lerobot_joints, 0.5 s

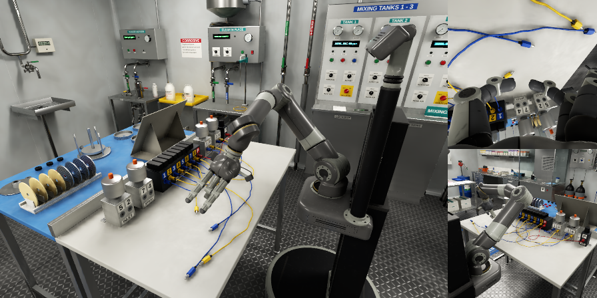R joints 23 47 103 114 -92 83 -13, 434 387 119, 34 24 -91, 0 97 25, 24, tips 0 -25 158, 30 124 158, 0 22 160, -30 124 158. Torso joints 598. Base. Camera 48 1048 668, 41 -81 -42, -90 -45 -2
{"j1.pos": 23.2, "j2.pos": 46.9, "j3.pos": 102.7, "j4.pos": 113.8, "j5.pos": -91.7, "j6.pos": 83.2, "j7.pos": -13.5, "grip.pos": 15, "thumb_x.pos": 0.0, "thumb_y.pos": -24.7, "thumb_z.pos": 157.9, "index_x.pos": 30.3, "index_y.pos": 123.7, "index_z.pos": 158.0, "middle_x.pos": 0.0, "middle_y.pos": 22.1, "middle_z.pos": 159.9, "ring_x.pos": -30.3, "ring_y.pos": 123.7, "ring_z.pos": 158.0, "t1.pos": 598.3, "forward.pos": 0.0, "left.pos": 0.0, "turn_left.pos": 0.0}

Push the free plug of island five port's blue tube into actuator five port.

{"j1.pos": 24.3, "j2.pos": 48.6, "j3.pos": 103.5, "j4.pos": 116.6, "j5.pos": -91.7, "j6.pos": 80.5, "j7.pos": -20.4, "grip.pos": 16, "thumb_x.pos": 0.0, "thumb_y.pos": -24.6, "thumb_z.pos": 158.1, "index_x.pos": 30.3, "index_y.pos": 124.6, "index_z.pos": 157.4, "middle_x.pos": 0.0, "middle_y.pos": 22.2, "middle_z.pos": 160.6, "ring_x.pos": -30.3, "ring_y.pos": 124.6, "ring_z.pos": 157.4, "t1.pos": 598.3, "forward.pos": 0.1, "left.pos": 0.0, "turn_left.pos": 0.0}
